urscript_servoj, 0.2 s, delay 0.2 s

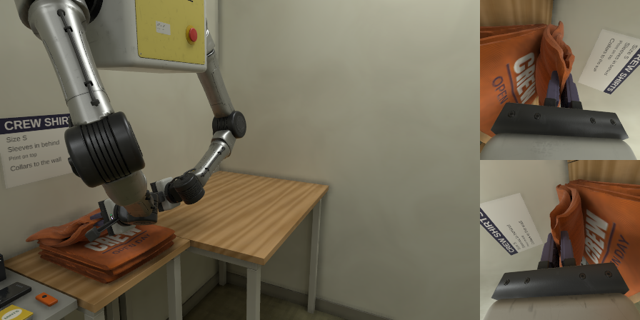R joints -12 29 -87 95 -83 -84 24, 121 -107 946, 94 -1 -33, -33 0 -94, 7. L joints -40 15 -44 95 -112 -50 26, 123 89 946, 94 -2 -34, 34 0 94, 7. Torso joints 641. Base. Camera -604 686 1302, 43 -88 -21, -90 -44 1
servoj([-0.2036, 0.5104, -1.5174, 1.6639, -1.4400, -1.4710, 0.4109]) # right
rq_move(235) # right
servoj([-0.6983, 0.2629, -0.7732, 1.6541, -1.9555, -0.8709, 0.4598]) # left
rq_move(235) # left
set_torso([0.641])
set_base([0.000, 0.000, 0.0000])

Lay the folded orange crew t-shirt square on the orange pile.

servoj([-0.2196, 0.4632, -1.5287, 1.5261, -1.5155, -1.5145, 0.5133]) # right
rq_move(244) # right
servoj([-0.6526, 0.2555, -0.8288, 1.5091, -2.0539, -0.9929, 0.6051]) # left
rq_move(255) # left
